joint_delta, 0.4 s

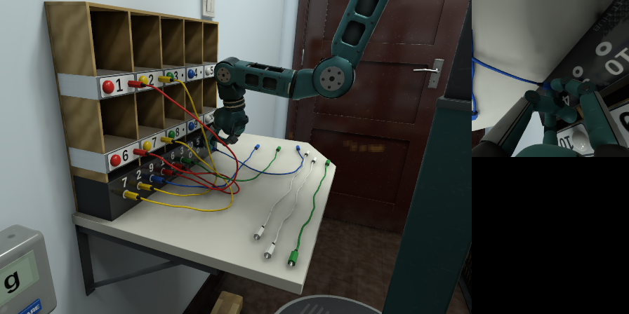R joints -19 9 87 -10 -104 0, 485 93 45, 56 2 -83, 77 35 53, 20, tips 0 30 107, 9 5 149, -12 7 150. Torso joints 759. Base. Camera -150 751 353, 60 -72 -35, -76 -65 4

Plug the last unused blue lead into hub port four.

R500500499500500500494t500500499i506504498m493504500 B500500500
